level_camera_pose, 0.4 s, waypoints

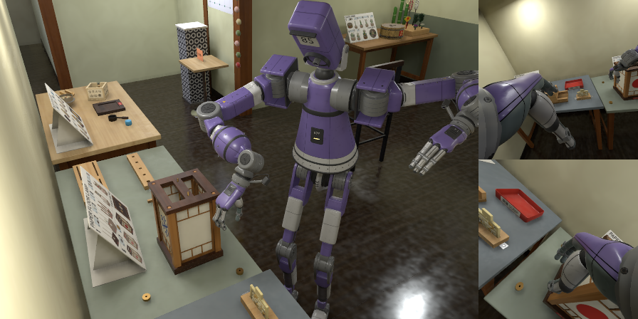R -44 866 1050, 0 100 1, -78 0 -62, 48, tips 15 15 124, 23 78 126, 6 78 125, -10 40 66. L 526 605 992, -42 91 5, 64 26 72, 96, tips 15 12 123, 21 -106 124, 4 -106 125, -13 -107 122. Base. Camera 1095, -1 51 86, 100 2 0
R489717513500600501422500438048t500500500i500500500m500500500r500500500 L631651498458591505564526572096t500500500i500500500m500500500r500500500 B500500500

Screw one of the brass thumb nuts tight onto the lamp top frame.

R496755509500600500428500431047 L632651498
